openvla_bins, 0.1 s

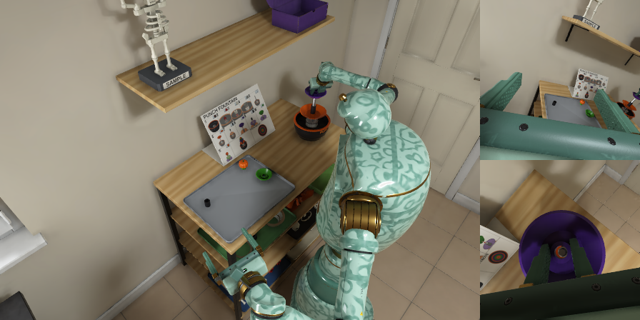R 406 -367 1796, -6 27 96, 99 -12 10, 30. L -37 229 901, -48 -54 69, 85 -49 21, 110. Base. Camera 1289, -4 -72 -70

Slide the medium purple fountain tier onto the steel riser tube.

128 129 129 128 128 128 52 128 128 128 128 128 128 255 128 128 128
